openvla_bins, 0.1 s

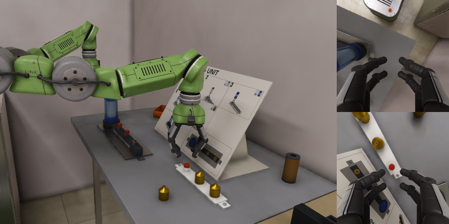R 54 116 824, -5 95 30, -100 -4 -4, 32, tips 19 -24 147, 18 24 147, -18 24 147, -18 -24 147. L -341 -91 1213, -3 95 30, -76 -22 61, 25, tips 19 20 146, 18 -21 147, -18 -20 147, -18 20 146. Base. Camera 418, 4 -95 -30

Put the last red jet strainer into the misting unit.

128 129 128 128 129 128 65 128 128 128 128 128 128 128 128 128 128 128 128 128 128 128 128 128 128 50 128 128 128 128 128 128 128 128 128 128 128 128 128 128 128
